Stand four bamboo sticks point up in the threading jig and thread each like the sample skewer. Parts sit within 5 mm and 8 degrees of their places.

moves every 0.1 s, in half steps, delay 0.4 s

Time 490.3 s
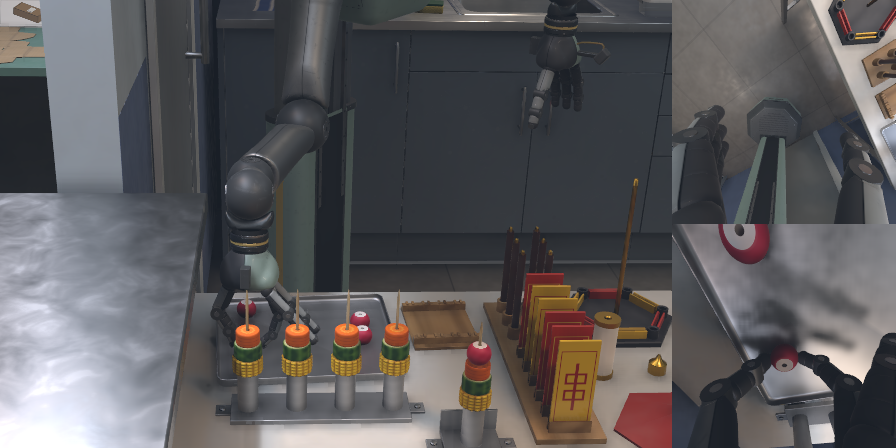C524 R468706605499599487600500495027t500477645i523599632m500522646r477599632e486650701 L602642710501600500442500418126t500576645i523426647m500426647r477426647e621539776

R500494504t500509497r500493504
R501482502
R502464499499498498500i500501499r500495503
R505442487499492498500r500493504
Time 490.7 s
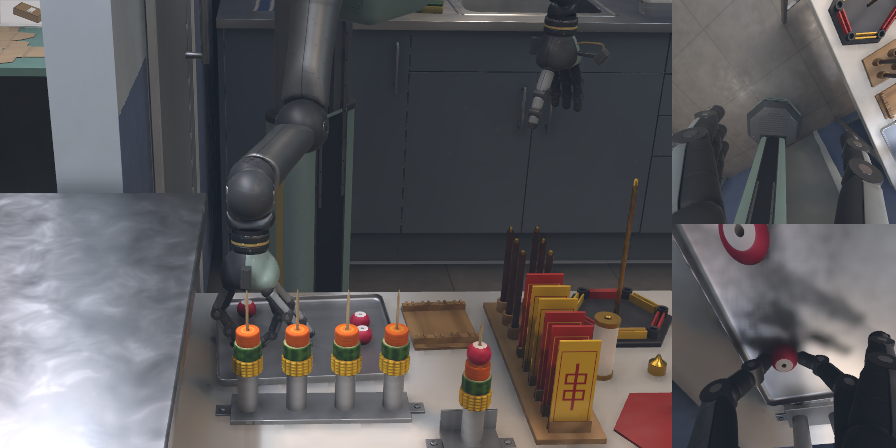C524 R468706605499599486600500495027t500478645i523592638m500522646r477592638e486650701 L602642710501600500442500418126t500576645i523426647m500426647r477426647e621539776

R513424475499484498500
R519410454501474497500
R526406440500466496500
R528404430498460495500
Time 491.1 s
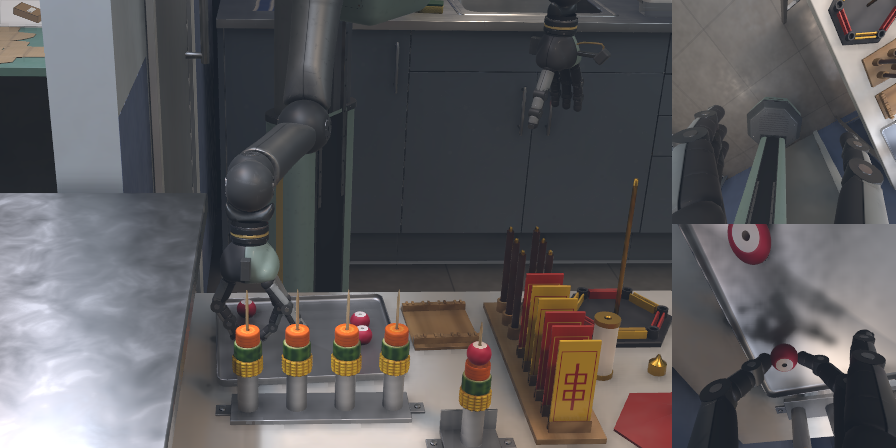C524 R469697603501599486600499499027t500478645i523584643m500522647r477583643e487649699 L602642710501600500442500418126t500576645i523426647m500426647r477426647e621539776

R526404427498458495500
R518404424498460496500
R507406422497460499500e483420418
R489414426497464503500e469414426
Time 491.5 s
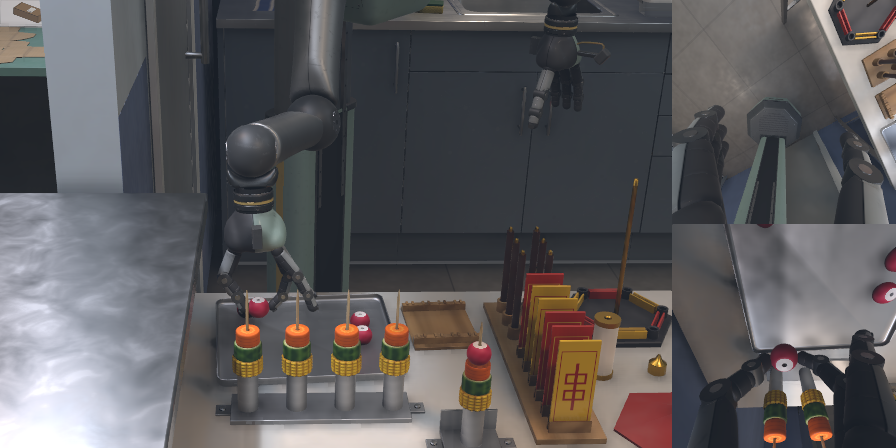C524 R475677589508599487597496526027t500478645i523584643m500522647r477580644e491640683 L602642710501600500442500418126t500576645i523426647m500426647r477426647e621539776

R476422432498468505500
R473436444498476505500
R477458464498484505500
R486474482499490503500
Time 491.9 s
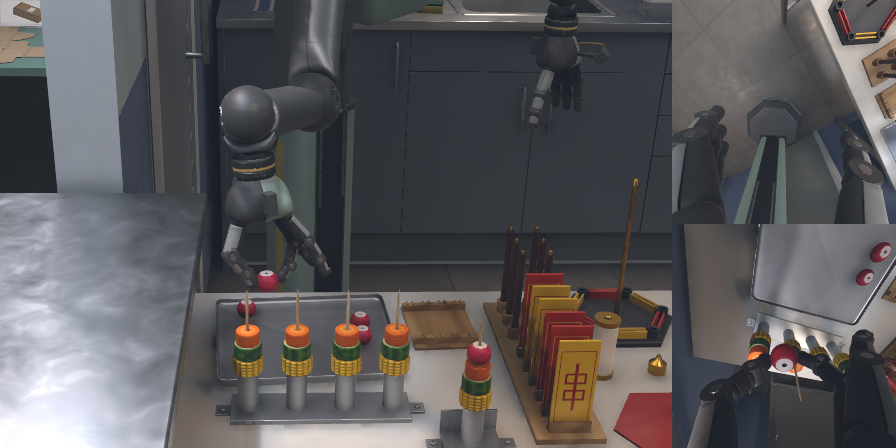C524 R475658571511599489585497552027t500478645i523584643m500522647r477580644e488623665 L602642710501600500442500418126t500576645i523426647m500426647r477426647e621539776

R494486496
hold
hold
R499498503498500501500
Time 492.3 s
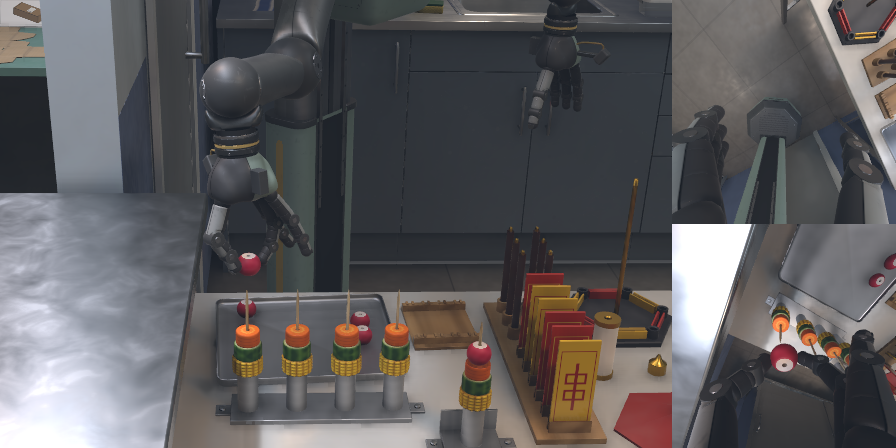C524 R471651564509599490579499561027t500478645i523584643m500522647r477580644e481608657 L602642710501600500442500418126t500576645i523426647m500426647r477426647e622539776

hold
hold
hold
hold
hold
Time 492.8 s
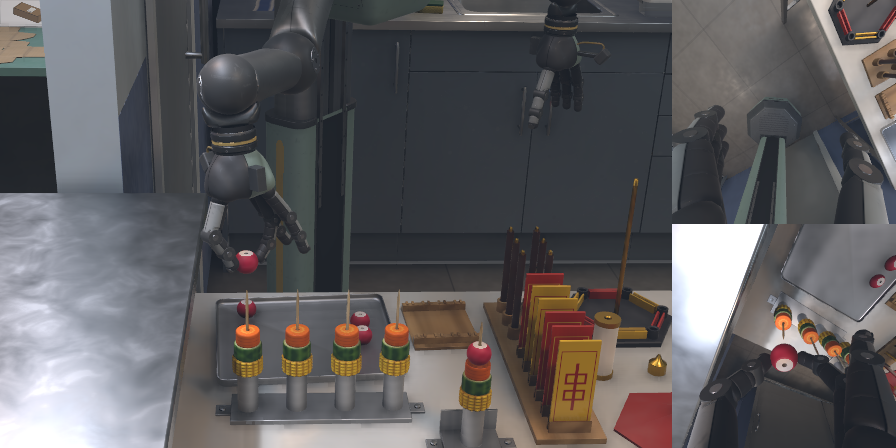C524 R471651563509599489579499562027t500478645i523584643m500522647r477580644e481608656 L602642710501600500442500418126t500576645i523426647m500426647r477426647e622539776

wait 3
R502506504
R502518504
R502524504
R502524504
R500522504
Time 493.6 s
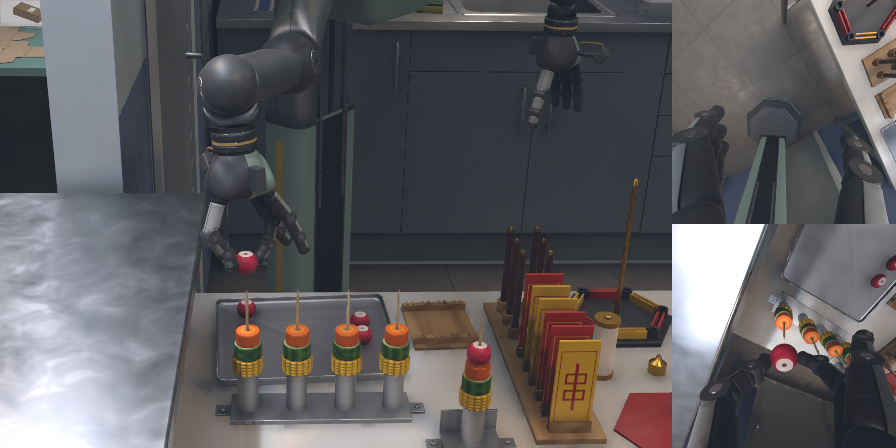C524 R471652563509599489579499562027t500478645i523584643m500522647r477580644e481608657 L602642710501600500442500418126t500576645i523426647m500426647r477426647e622539776

R500520504
R500520504
R500524504
R500532504
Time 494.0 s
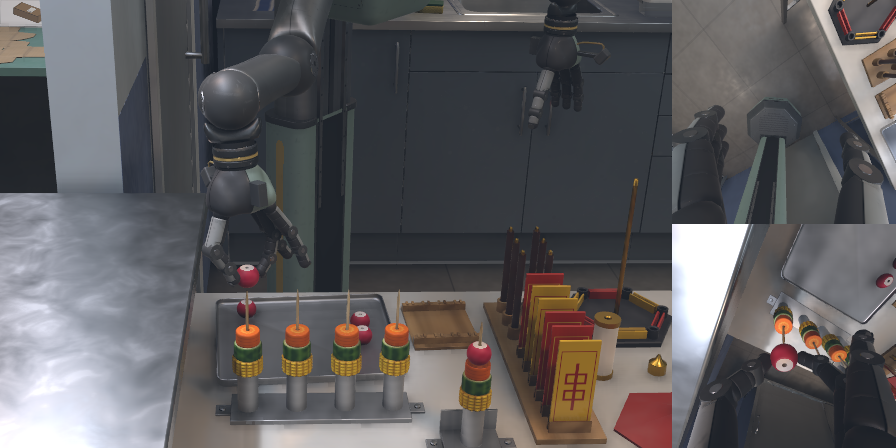C524 R471658563509599489579499561027t500478645i523584643m500522647r477580644e480609657 L602642710501600500442500418126t500576645i523426647m500426647r477426647e622539776

R501540506500504500500
R500542504500508500500
R500540504498512501500
R500530504498512501500
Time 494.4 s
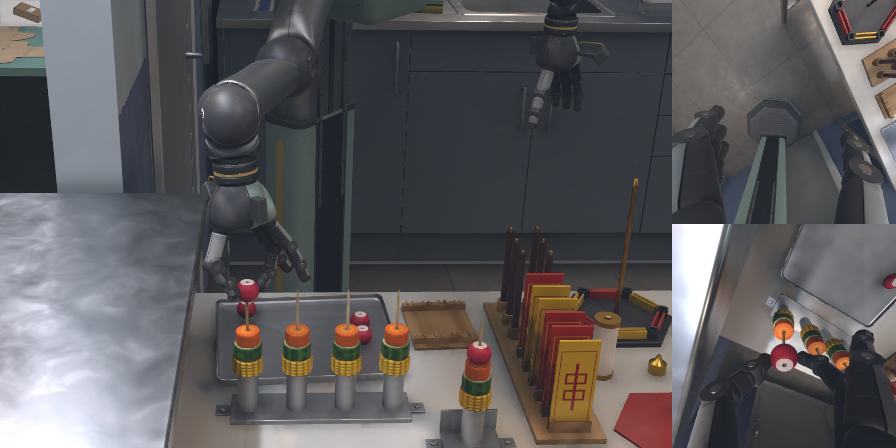C524 R471665563509599489579499561027t500478645i523584643m500522647r477580644e480610658 L602642710501600500442500418126t500576645i523426647m500426647r477426647e622539776

R501518506
R500504504500502500500
hold
R500496504
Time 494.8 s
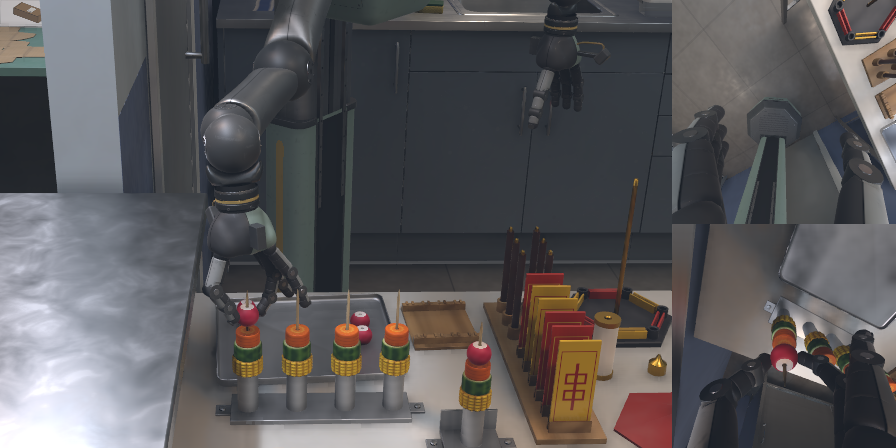C524 R471673563508599489583500555027t500478645i523584643m500522647r477580644e479612659 L602642710501600500442500418126t500576645i523426647m500426647r477426647e622539776

hold
Rt500507498i500504498m500489497
Rt500502499i500501499m500496499
Rt500499500i500499500m500501500
Ri500499501
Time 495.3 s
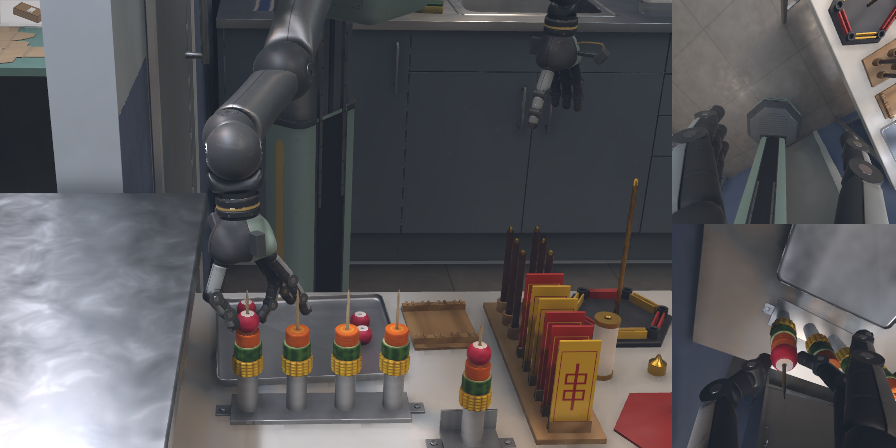C524 R471673563508599489584500555027t500478645i523584643m500522647r477580644e479612659 L602642710501600500442500418126t500576645i523426647m500426647r477426647e622539776

R500496504t500499500m500501500
R499490503500498500500t500499500
R499478503500496500500t500496500i500502499m500503500r500504498
R498462505498490501500t500495500i500505497m500504500r500506497
R501450506498486501500t500496500i500509494m500503500r500512492
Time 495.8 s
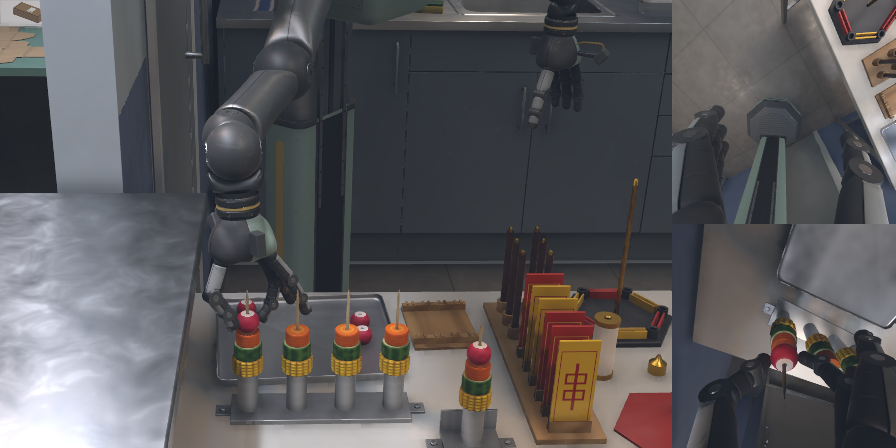C524 R471673563508599489584500555030t500476645i523584643m500524647r477580644e479612659 L602642710501600500442500418126t500576645i523426647m500426647r477426647e622539776

R501444506500490500500i500510493r500512492
R500446504i500506495r500512492
R500464504i500509493r500511492
R502480504r500507494
